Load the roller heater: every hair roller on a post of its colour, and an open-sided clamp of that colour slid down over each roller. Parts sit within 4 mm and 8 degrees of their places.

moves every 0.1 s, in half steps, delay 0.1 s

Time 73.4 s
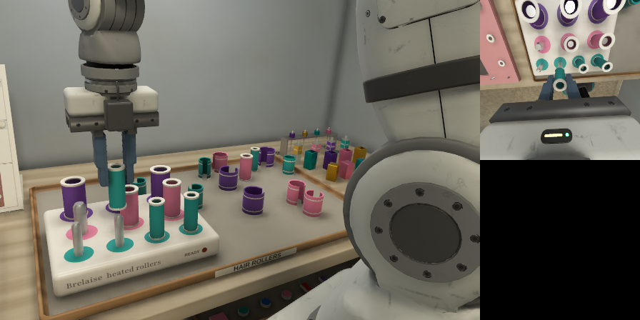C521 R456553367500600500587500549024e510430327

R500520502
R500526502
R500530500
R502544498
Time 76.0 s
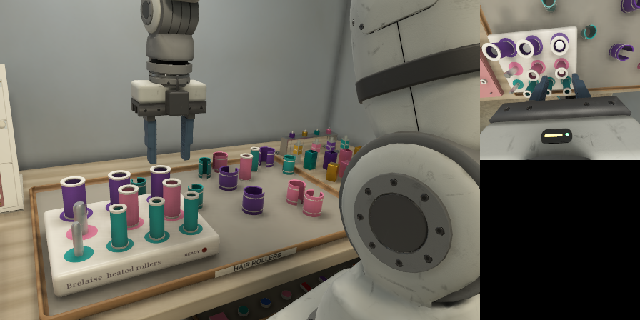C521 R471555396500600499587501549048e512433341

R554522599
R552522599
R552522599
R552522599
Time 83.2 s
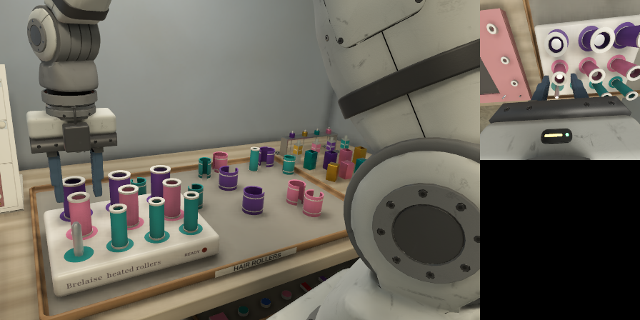C521 R439564374500600500587500549042e493438337

R535434549
R551466571
R559494587
R563510590502500498500
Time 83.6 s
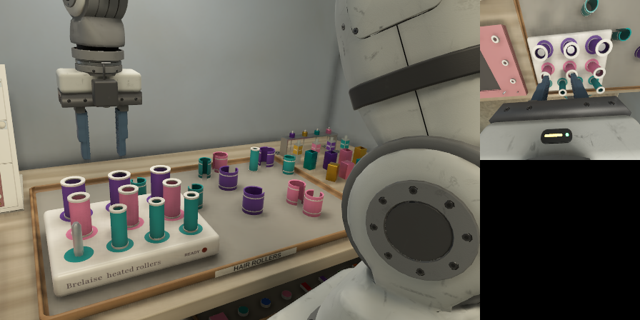C521 R448550386499600500587501549042e503434336

R565518588
R563518588
R563518588
R563518588
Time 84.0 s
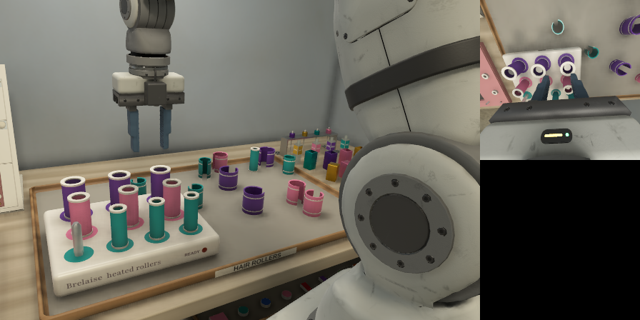C521 R462553406500600500587500549042e506437346

R563520588
R563520588
R563518588
R563518588
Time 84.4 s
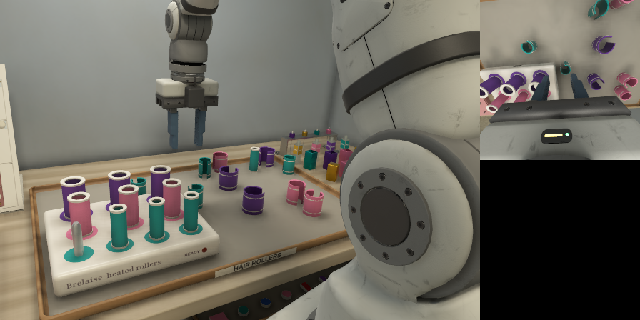C521 R475558425500600500587500549042e509441357

R563518588
R563518588
R565518588
R563518588
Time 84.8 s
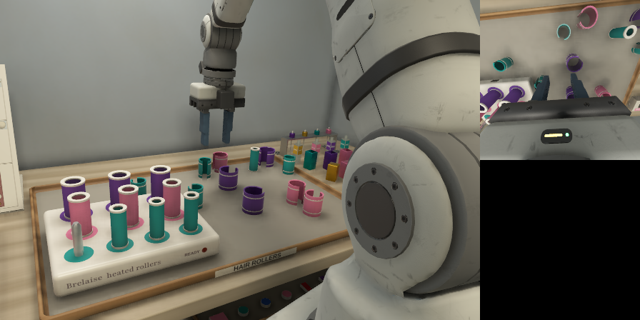C521 R489562444500600500587500549042e513449370

R563518588500500498500
R563518588
R563520586
R560522582
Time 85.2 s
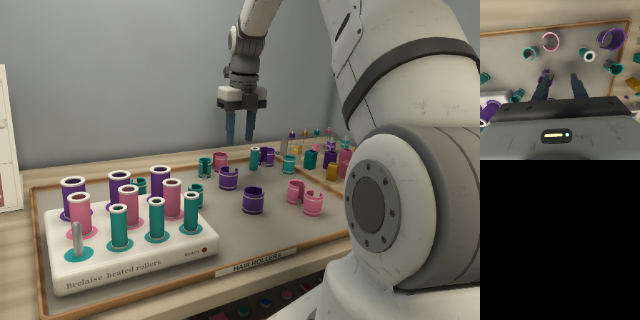C521 R503566464500600499587500549042e518460383

R547524566
R531524545
R516514520
R505504506
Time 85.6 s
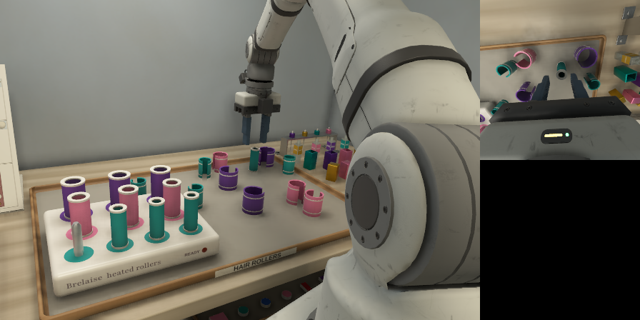C521 R512571476500600499587500549042e523471393

hold
hold
R500518500
R500536498
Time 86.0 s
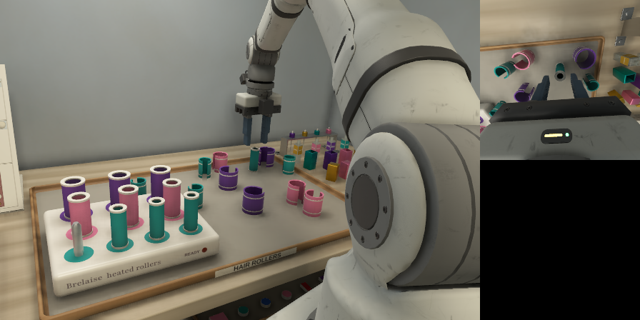C521 R512571476500600500587500549042e523472393

R500544498500500502500
R500538500500500502476
R500522500
R500510500
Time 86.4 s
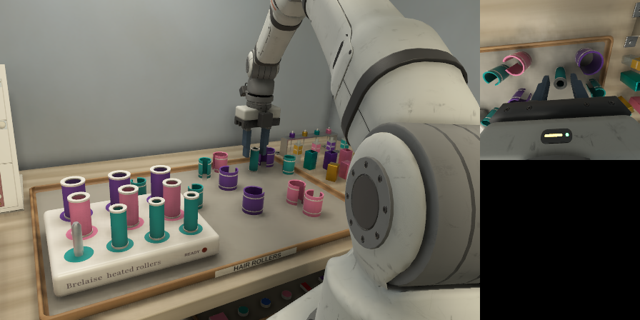C521 R512580476500600500587501549037e523476395

hold
hold
R500498500
R500492500502500500493
R500468498500500500504
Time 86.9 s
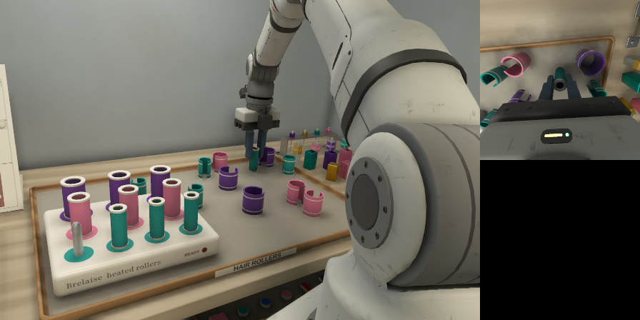C521 R512581476500600500587501549024e523476396

R497444494500500500500
R485426475
R473422454
R461436432
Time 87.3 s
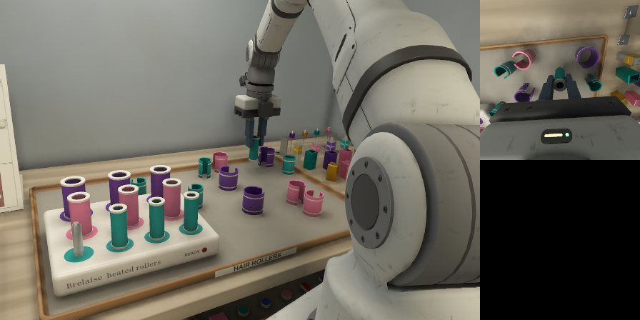C521 R511570474500600500587500549024e523469391

R451458416
R447472411
R446478407
R446482407
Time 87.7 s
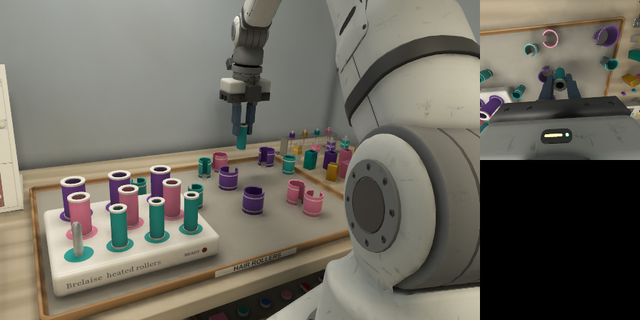C521 R501560457500600501587500549024e519454378

R446484407
R445484409
R444482407
R446482407
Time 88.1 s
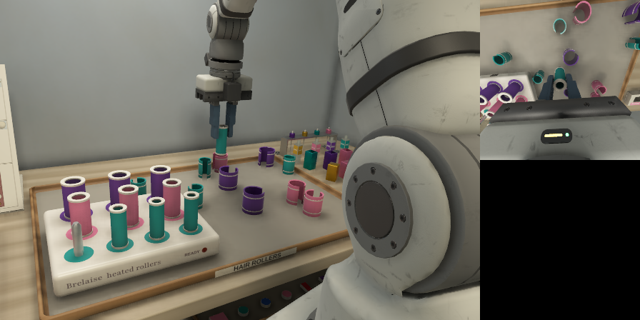C521 R491556440500600501587500549024e515444364

R446482407
R447482409
R447482409
R445482409
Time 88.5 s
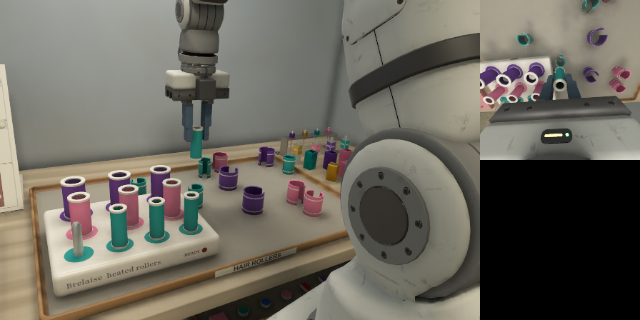C521 R477552417500600501587499549024e512437351

R445482409
R447482409
R446482407
R444482407498500502500
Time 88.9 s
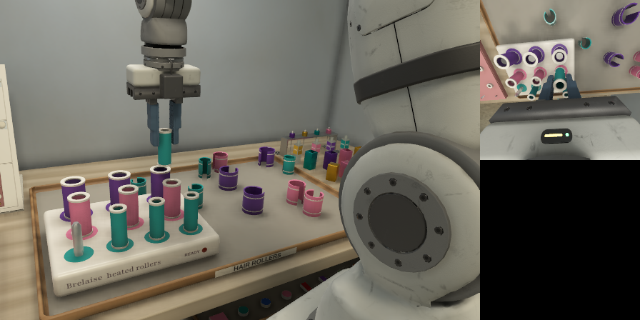C521 R466548397500600501587499549024e511432338

R445484409
R445484409
R445490409
R447508413
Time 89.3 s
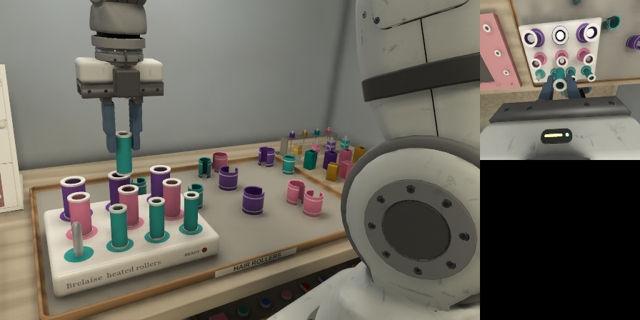C521 R454545377500600501587500549024e511430329

R454528422
R469542449
R484544478
R495530494
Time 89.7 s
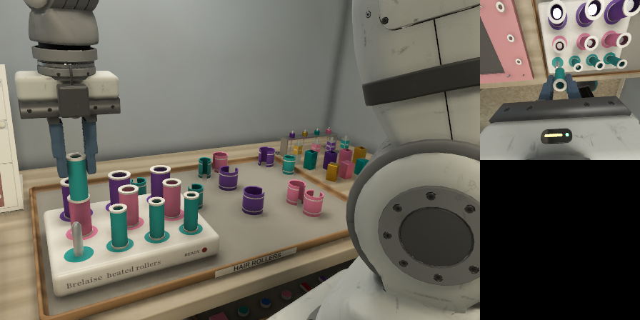C521 R445550361500600501587499549024e506430325

hold
hold
hold
R500510500
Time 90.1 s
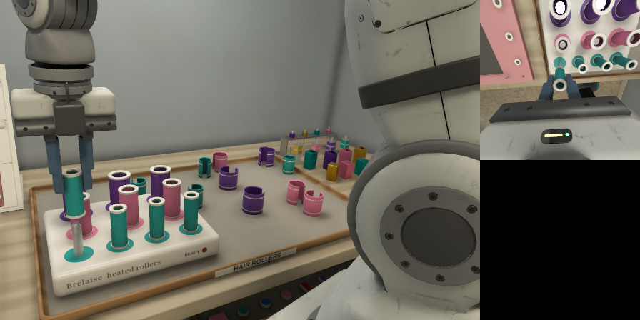C521 R444553360500600500587500549024e504431326

R500522498
R498528500
R498530500
R500544500
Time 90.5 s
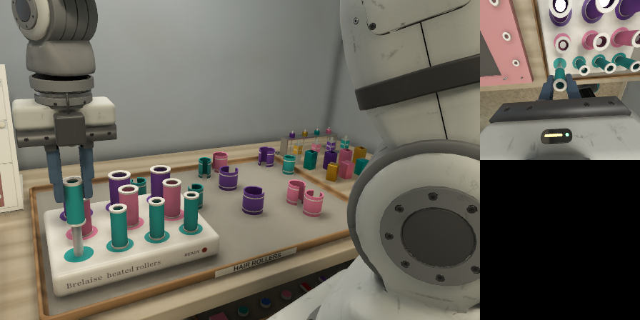C521 R444557360500600500587500549024e501433327

R502556500
R500552500
R500536500
R502518500
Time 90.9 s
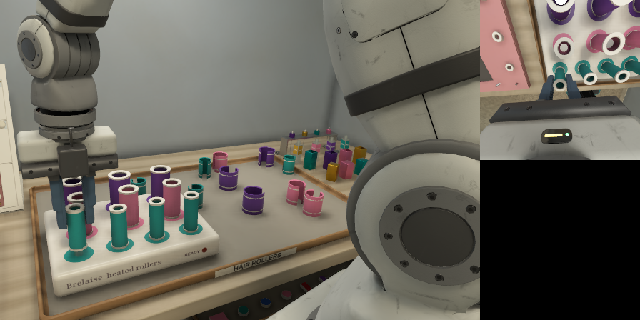C521 R444568360500600500587500549024e495436331

hold
hold
R502502498500500500511
R502500498
hold
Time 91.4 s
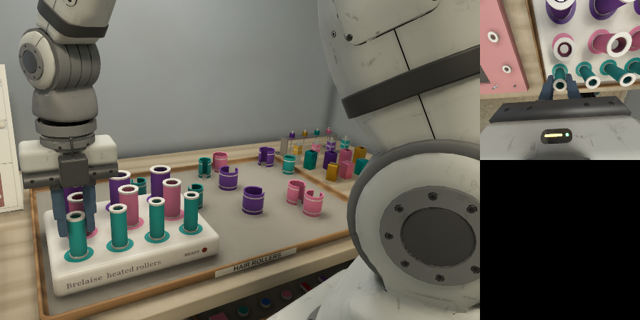C521 R444570360500600500587500549024e493437332

R500494500
R500472502
R500446504500502500512
R502428522500516500500
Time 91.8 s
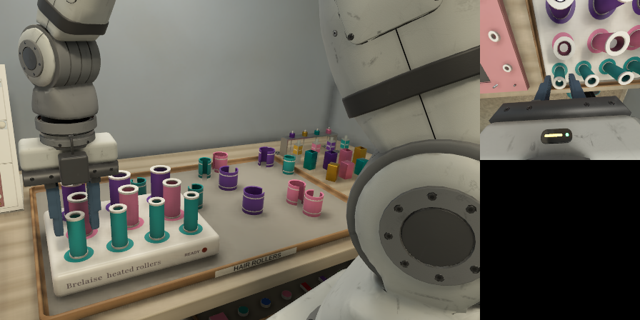C521 R444568360500600500587500549035e495436331

R504428544498534500500
R504450564498558500500
R506478576500576500500
R506498576500584498500
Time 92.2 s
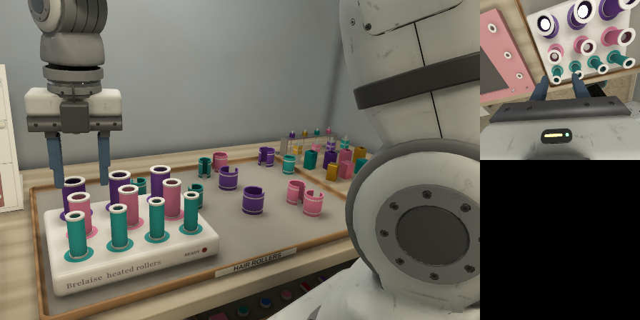C521 R444554369499600500597501526047e503433330

R505504570500586500500
R504508564500588500500
R504508562500588500500
R504508562500588500500
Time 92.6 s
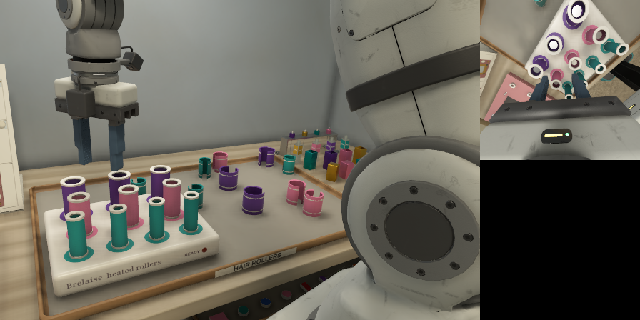C521 R446554384500600500593500462047e500436338

R506508560500588500500
R506508558500588502500
R504508560500588502500
R504508564500588500500
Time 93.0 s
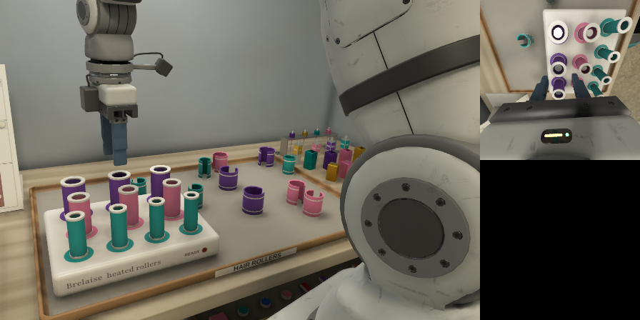C521 R447556397500600499549499413047e498439345

R505510568500588500500
R505518574500590500500
R506528578502588500500
R505550572502572500500
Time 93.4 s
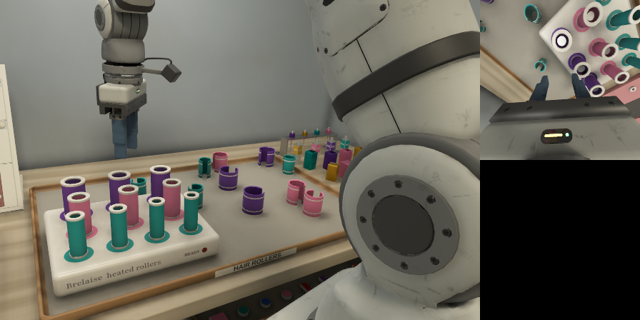C521 R448559412500600499484499401047e496445355

R504568560500554500500
R504568536500530500500
R501554514
R500528500
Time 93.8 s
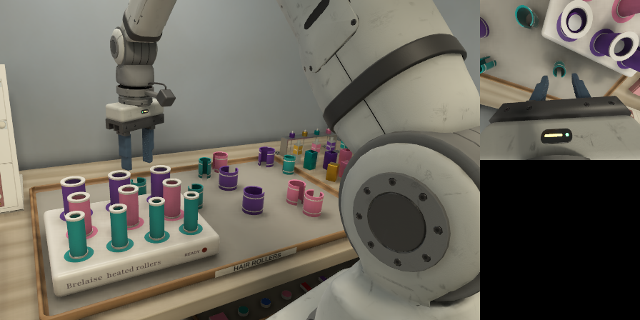C521 R449572425500600499446499416047e492455366

hold
R500500500500500500500
hold
R500502500
R502518498
